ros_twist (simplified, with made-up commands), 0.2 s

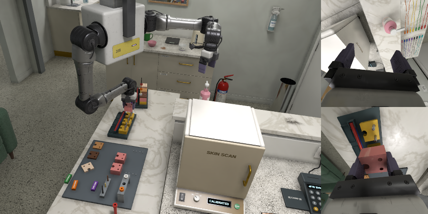R 25 84 153, 0 0 -100, 87 49 0, 54. L 484 209 560, 0 0 -100, 0 100 0, 94. Base. Camera 1034 -961 1134, -48 68 -56, 78 62 7

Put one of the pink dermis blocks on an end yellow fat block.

right_twist: {linear: {x: -0.088, y: 0.107, z: -0.041}, angular: {x: 0.00, y: 0.00, z: 0.00}}
right_gripper: {position: 0.045}
left_twist: {linear: {x: 0.000, y: 0.000, z: 0.000}, angular: {x: 0.00, y: 0.00, z: 0.00}}
left_gripper: {position: 0.094}
cmd_vel: {linear: {x: 0.000, y: 0.000}, angular: {z: 0.00}}
